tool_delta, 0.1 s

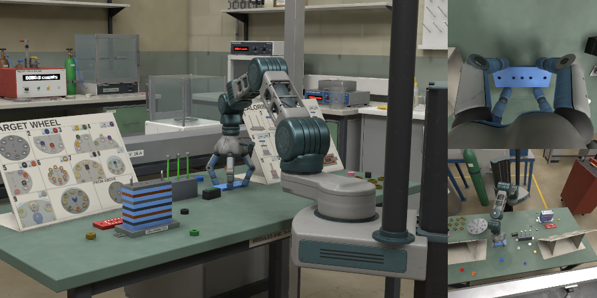R 25 461 2107, 0 100 0, -100 0 4, 75, tips 0 -47 157, 47 0 157, 0 47 157, -47 0 157. Base. Camera 1342, 0 16 99, 100 -1 0

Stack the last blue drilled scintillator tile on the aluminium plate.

R500500500500500500485t500507499i490500498m500490498r509500498 B500500500
